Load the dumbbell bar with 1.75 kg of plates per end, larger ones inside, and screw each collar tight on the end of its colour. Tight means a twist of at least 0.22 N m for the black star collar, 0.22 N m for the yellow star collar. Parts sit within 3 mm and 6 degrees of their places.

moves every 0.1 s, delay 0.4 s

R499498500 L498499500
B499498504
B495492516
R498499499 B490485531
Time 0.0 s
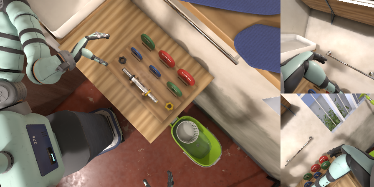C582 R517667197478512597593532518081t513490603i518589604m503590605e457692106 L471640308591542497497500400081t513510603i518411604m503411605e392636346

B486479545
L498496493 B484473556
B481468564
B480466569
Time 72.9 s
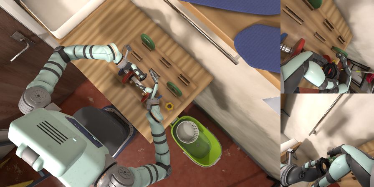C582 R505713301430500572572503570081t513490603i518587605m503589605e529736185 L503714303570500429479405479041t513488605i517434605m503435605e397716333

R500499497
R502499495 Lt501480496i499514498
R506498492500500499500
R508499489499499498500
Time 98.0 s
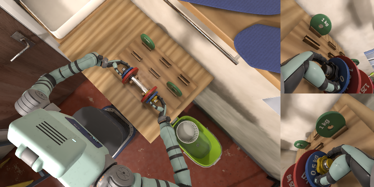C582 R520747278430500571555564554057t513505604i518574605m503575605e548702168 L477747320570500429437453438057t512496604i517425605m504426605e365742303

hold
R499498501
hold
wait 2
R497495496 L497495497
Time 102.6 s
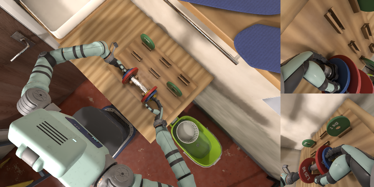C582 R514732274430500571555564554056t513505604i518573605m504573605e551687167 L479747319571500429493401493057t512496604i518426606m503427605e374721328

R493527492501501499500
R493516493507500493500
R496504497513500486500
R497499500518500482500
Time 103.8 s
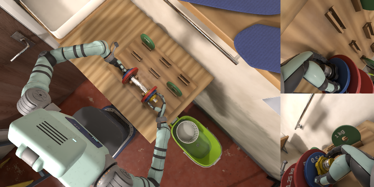C582 R518747279430501571571503570057t513505604i518574605m503574605e514741161 L479747319570500428494400494057t512496604i518426606m503427605e374721329

hold
R500499499500499500500t500503500i500496500m500497500 L498498500t500497500i500502500m500503500
R500499499500499499500t500509500i500491500m500492500 L496499501500499500500t500491500i500508500m500508500
Rt500512500i500488500m500488500 Lt500488500i500511500m500512500
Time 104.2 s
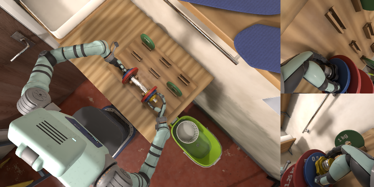C582 R519747279430500572571489569057t513505604i518574605m503574605e501749166 L479747319570500428494400494057t512496604i518426606m503427605e375721329

Rt500504500i500497500m500499500 Lt500499500i500501500m500501500
Rt501514498i500491499m500498499 Lt501490499i499504499m501501499
R500498499499500501500t502528493i499482497m501493498 L500498499501500499500t502475495i499513497m501505498
R500498499496500504500t503536488i499476494m501489497 L500498499504500496500t503462488i499523494m501511497e498507495
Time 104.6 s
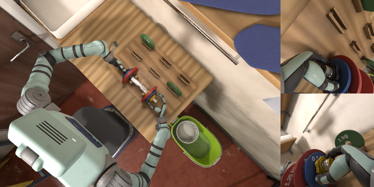C582 R519747279430500571570489570046t513510605i518568605m503569605e502749166 L478747319570500429494400494047t513491604i518431606m503432605e374720329

R500498500492500509500t504535489 L499499499509500491500t503465489
R499498501484499516500t505537487i499473493m500486497 L499499499516500484500t502463487i499525494m500515497
R498498502477499523500t506537487 L500499499523500477500
R496498502474499526500i499474493m500487497 L500500499529500471500
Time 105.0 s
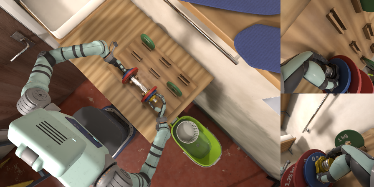C582 R519747279430500571571491570041t512513604i518566605m503567605e502748165 L478747319571500429493401493042t513488604i518433605m504433604e373721328

R496498501472499527500t506534489i499477494m501489497 L500500498533500466500t501465488i500524494m501513497e489539454
R498499500470500528500t506531491i499478495m501490498 L499499498535500463500t501467489i500521495m501512497
R499499499468500529500t504529492i499479495 L499499498537500462500t500468491i500519496m501510498
R500498499468500530500t503528493i499481496m500491498 L500499498533499467500t500471492i500518496m501509498
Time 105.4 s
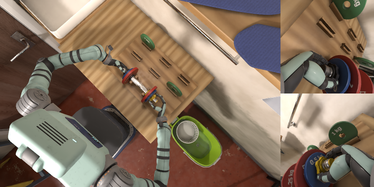C582 R518747279429499570567529568040t511513604i518566605m503566605e523734160 L478747319570500429466412466040t514487604i517434605m503434605e369727322

R500498500468499530500t502527493 L500500498526499473500t500472493i500517497e524526455
R500498500471499527500t502526493i498481496e506478522 L500500498519500479500t499474493i500516497m501509498
R499498499475499524500i498482496e502495513 L500499499514500485500t499474494i499515497
R499498499480499518500t504527493i498481496m501491498e501503509 L500499499508500492500t499475494
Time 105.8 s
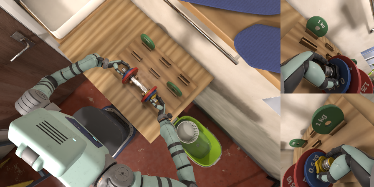C582 R518747279430499571542580543040t512513604i519566605m503566605e551696173 L478747319570501428432469433041t514488605i517434605m503435605e367744301

R499498499486499513500t504528493i499480496 L500499499503500497500t499473493i499516497
R499498499492500508500t504529492m501490498 Lt499471492i499517496
Lt499469491i499519496m500511497
Lt500468491i499520496
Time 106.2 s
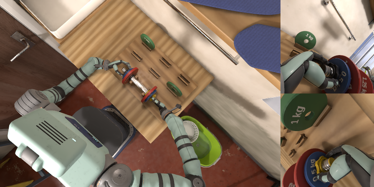C582 R518747279430500571505600505041t511513604i518567605m503566605e554686182 L478747319571500429429507430041t514488605i518434605m503435605e375752286

hold
Rt503525494i498482496m500491498 Lt499473493i500517497m501509498
Rt501511498i499492499m500496499e499505498 Lt499488498i500507499m500504499
Rt500499500i500501500m500501500 Lt500501500i500499500m500499500
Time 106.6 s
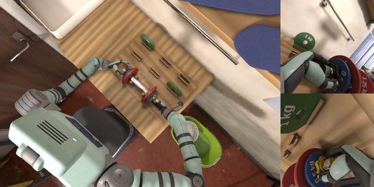C582 R518747279430500571495600495041t511514604i519567606m503567605e554687184 L478747319571500429429509430041t513488604i518434605m503435605e376752286

Rt500499500 Lt500501500
Rt500498500i500501500m500502500 Lt500501500i499498500m500498500
Rt500498500i500502500m500502500 Lt500501500i499498500m500498500
Rt500496500i500504500m500504500 Lt500504500i500496500m500496500
Rt501492500i499508500m500507500 Lt499508500i500493500m500493500
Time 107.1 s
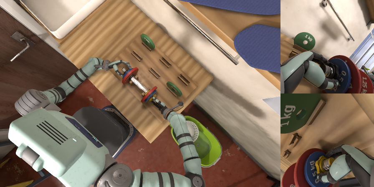C582 R518747279430500571495600495044t511512604i519568606m503568605e554688184 L479747319571500429429509430044t514490604i518433605m503433605e376752286

Rt501494500i499505500m500504500 Lt499505500i500495500m500495500
Rt501497500i499501500m500501500 Lt499502500i500498500
hold
Rt501500500
Re499505499 Lt500499500
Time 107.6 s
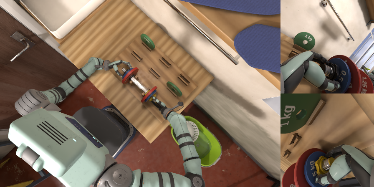C582 R518747279430500571495600495056t511506604i519575606m503574605e554688184 L479747319570500429429509430056t513495605i518427606m503427605e376752286

hold
R499499500500500499500 L499499498
R499499500506500494500 L499499498494500505500
R499499500513500488500 L500498499487500512500
R499499499521500479500 L499498500481500520500
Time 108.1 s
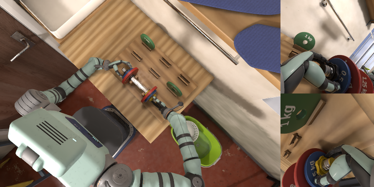C582 R518747279430500571495600495057t512504604i518574606m503574605e554688183 L479747319570500429429509430057t513496605i518426605m503426605e376752286

R499499499528500471500 L499498500475500526500
R499498500532500468500 L499498500472499528500e483471547
R499498500534500467500 L499499500471499529500
R499498499534500467500e493524490 L499499500471500529500
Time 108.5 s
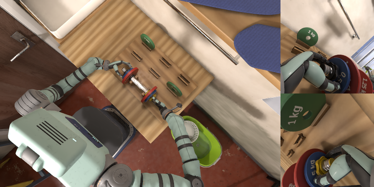C582 R519747279430500571509599509057t513504604i518574606m503574605e553689181 L479747318570500429429490430057t513495605i518426605m503426605e373751289

R499499499534500468500 L499498501471500529500
R499499499534501468500e487537492 L499498500471500529500
R499499498533501468500 L499498500471500529500
R498499498527500474500 L499498500477500524500
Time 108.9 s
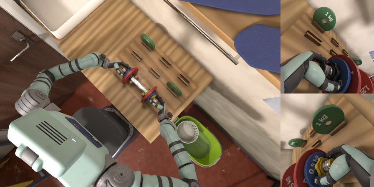C582 R518747279429501570552568552057t513504604i518574606m503574605e552692176 L479747318570500429446435446057t513495605i518426605m503426605e365738308

R498499499519500483500 L499497500484500517500
R499499500510500491500 L500497499491501509500
L499498499497501503500
R499499499
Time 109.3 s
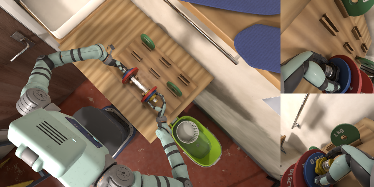C582 R518747279429501571571507571057t513504604i518574606m503574605e547706173 L479747319571500430482403482057t513495605i518426605m503426605e370724324

L499498499500500500500
hold
hold
hold
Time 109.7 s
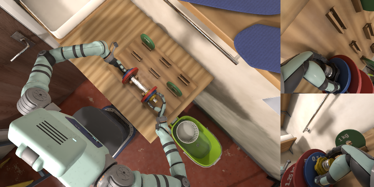C582 R518747279429500570570489571057t513504604i518574606m503574605e545711173 L479747319571500429494400493057t513495605i518426605m503426605e373720329

Rt500505500i500497500m500496500 Lt500496500i500504500m500505500
Rt500511500i500491500m500490500 L500499499t500490500i500509500m500510500
Rt500512500i500489500m500488500 Lt500488500i500511500m500512500
Rt500504500i500490500m500495500 Lt500496500i500502500m500501500
Rt500505499i500497499m500498499 Lt501485498i499508499m500502499
Rt501520497i499489498m501493498 L499498499501500499500t502471493i499517497m501507498e501504498
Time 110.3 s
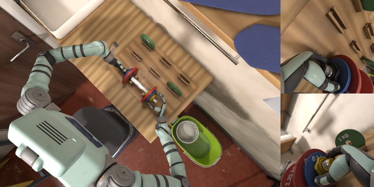C582 R518747279429500571570489570056t513505604i518574606m503573605e545711173 L479747319571500429494400494055t513495605i518427606m503427605e373720329

R499498499496500504500t503534490i499480495m501489496 L499499499504500496500t503463488i499523494m501512496
R499498500491501509500t503538488i499477494m501487496 L499499499509500491500t502465489m501511497
R499498500484501516500t504538487i499475493m500485496 L499499499516500484500t502463487i499526493m500515496
R500498500477500523500t505538487 L499499499523500476500
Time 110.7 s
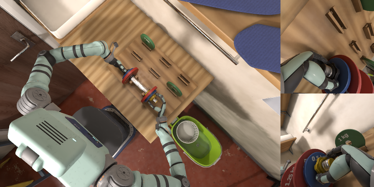C582 R518747279429500571570489570044t513510605i518566606m503566606e545711173 L479747319571500429494400494044t513489605i518433606m503433605e374720329

R500499500473500527500e512472504 L500499499531500469500
R499499500470500529500t506536488i499478494m501487496 L500499498536500464500t501465488i500524494m501513497e489542452
R499498500469500530500t506532490i499480495m501488497 L500499498538500462500t501467489i500523494
R499498500469500531500t505529492i498482496m501489497 L500499499537500463500t500469490i500521495m502512497
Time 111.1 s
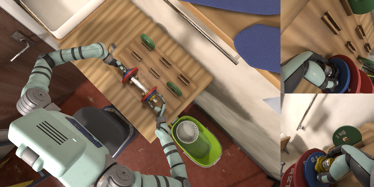C582 R518747279430500571571509570041t511512604i518566605m504565605e546708172 L479747318571500429480404480041t514487605i518433605m503434605e371724325

R500498500469500531500t505527494i498483497m500490498 L500499499532499468500t500471492i500520496m501511498e518534447
R500498500470499529500t505525494i498484497 L499500499525499474500t500472493i500518497
R500498500472499526500t504524495i499485497m500491498 L499499499518500480500t501473493m501510498
R500498500476500523500 L500499499513500486500t500474493
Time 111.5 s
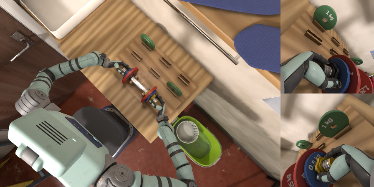C582 R518747279430500571554565553040t511512604i519565605m503565605e551695175 L479747318570500428440447441040t514487605i518434605m502434605e366740307

R499497500482500518500t505525494i499484496m501490497 L500499499507500493500i499517496
R499497499487500512500t507527493i498483496m501489497e500502508
R499498500493500506500t508527493i498482496 L499499499500500499500t500472493i498518496m500511497
Rt509531491i498479495m500486496 Lt501471492i498519496
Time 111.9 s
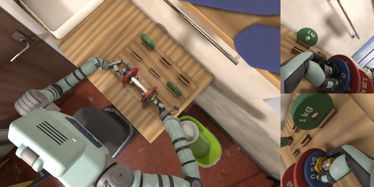C582 R518747279429500571516598516041t512512604i518566605m503565606e553689181 L479747318570501429429500430041t513487605i519434606m503434605e373751289

R499498499499500501500t509532490i498478494 Lt501470492
hold
Rt510532491i497478495 Lt501469491i499520495m501512497
Rt508524495i498484497m500490498 Lt500476495i499515497m500509498
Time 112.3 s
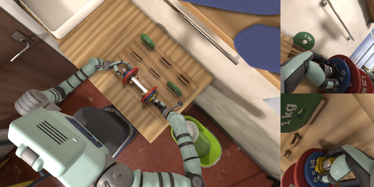C582 R518747280430500571496600496040t509513604i519566605m504566605e554688184 L479747318571500429429509430041t513487604i519434605m504434605e376752286

Rt503508499i499494499m500496499 Lt500492499i500505499m500503499
Rt499500500i501500500m500501500 Lt500501500i500499500m500499500
Rt500499500i500501500m500501500 Lt500501500i500499500m500499500
Rt500498500i500502500m500502500 Lt500502500i500499500m500498500
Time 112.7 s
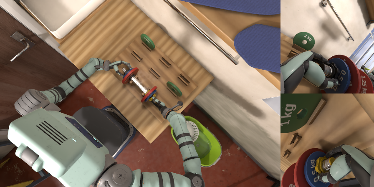C582 R518747280430500571496600495040t510513604i519566605m503566605e554688184 L479747318571500429430509430041t514487604i518434605m503434605e376752286

Rt501498500i500502500m500502500 Lt500502500i500498500m500498500
Rt501493500i500505500m500505500 Lt500506500i500495500m500495500
Rt502493500i499507500m501507500 Lt500507500i500493500m500494500
Rt503495500i499504500m501504500 Lt499505500i500495500m500496500
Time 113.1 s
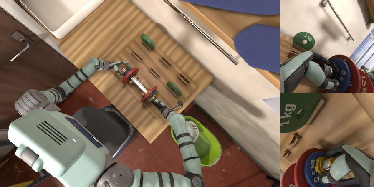C582 R518747279430500571496600495044t509511604i520568605m503568606e554688184 L479747318571500429429509430045t514489605i518431605m503432605e376752286

Ri499501500 Lt499501500i499499500
Rt502500500i499499500
hold
Li500501500
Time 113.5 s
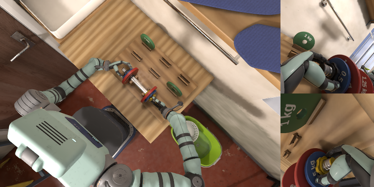C582 R518747279430500571495600495054t510506604i519573605m503573606e554688184 L479747318571500429429509430054t513494605i518427605m503428605e376752286

hold
R500499499502500498500 L500498499499500501500
R500499499508500492500 L500498499493500507500
R500498500515500486500 L499498500486500514500
R499499500523500477500 L498498500479500521500
R499499499529500470500 L499499499474500526500e479475544
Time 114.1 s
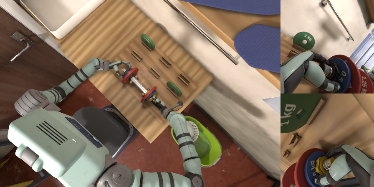C582 R518747279430500571495600495057t513505604i518574605m504574606e554688184 L479747318571500429429509430057t513496605i517426605m503426605e376752286

R499498499532500468500 L499499500472500528500
R499498500533500468500 L499498500471500529500
R499498500534500468500e493525491 L499498500471500530500e503467543
R499499499534500468500 L499499500471500530500
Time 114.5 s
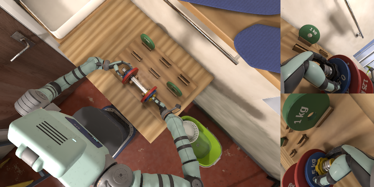C582 R518747280429500571517597517057t513505604i518574605m504574606e553690180 L479747318570500429430480431057t513496605i518426605m503426605e369747295

R499499498534501468500 L499498500471500529500
R499499498533501469500 L499497500472500528500
R498500499525501476500 L500498500478500523500
R498500499516500485500 L500498500485500516500
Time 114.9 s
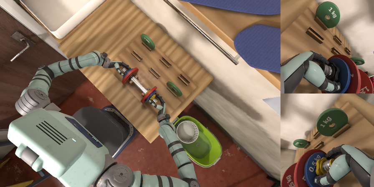C582 R518747280429501570557559557057t513505604i518574605m504574606e551695176 L479747318570500429451427452057t513496605i518426605m503426605e366733315

R499499499509500492500 L499498499492500508500
L499498499
hold
hold
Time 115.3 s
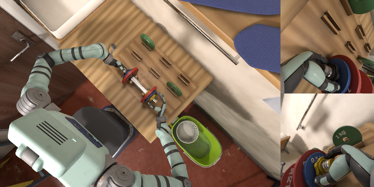C582 R518747279429501571571499571057t513505604i518574605m504574606e546709173 L479747318571500429487402487057t513496605i518426605m503426605e372721328

Rt500504500i500497500m500497500 Lt500498500i500503500m500503500
Rt500509500i500491500m500492500 Lt500492500i500509500m500508500
Rt500512500i500488500m500488500 Lt500489500i500512500m500512500
R499498500t500505500i500498500m500499499 Lt500489500i500505500m500507500
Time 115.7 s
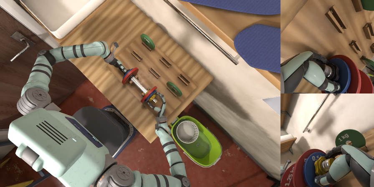C582 R518747279429500571570489570057t513505604i518574605m504574606e545711174 L479747318571500429494400494057t513496605i518426605m503426605e374719329

Rt501515498i499494499m500498499 Lt500501500i500501500m501500500
Rt502530493i499484497m500495498 L499498499501500499500t501487498i500509499m500504499
R500498500496500504500t504537489i499478495m500490498 L499498499507500493500t502473493i499519496m500509497
R500498500491500509500 L500499499512500487500t503463488i499526493m500514496
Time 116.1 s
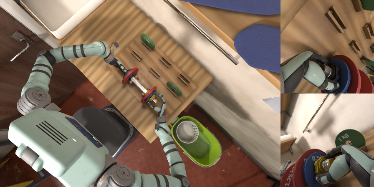C582 R518747279429500571570489570045t513510604i518567605m504567606e545711174 L479747318571500429494400493044t513490605i518433605m503433605e374719329

R500499500484500516500t505539487i499475493m500487497e508483501 L500499500515501485500
R500499500479500521500t507538487 L499499500516500485500t500463487i500527492m501515496
R500499500485500514500t510537487 L500499500516500484500e491519482
R499499499493500507500t512535489i499478494m500488497 L500499500516500484500t497465488i500526493m502513497
